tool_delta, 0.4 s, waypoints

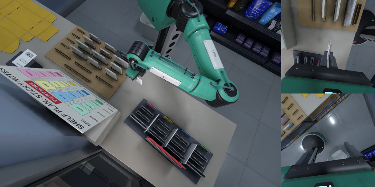R -343 455 999, 0 100 0, -51 1 86, 110. L 24 643 311, 0 100 1, 62 -1 79, 7. Base. Camera 795, 7 94 32, 100 -8 0

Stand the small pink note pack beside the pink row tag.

R500500500 L358426541501500504493 B500500500
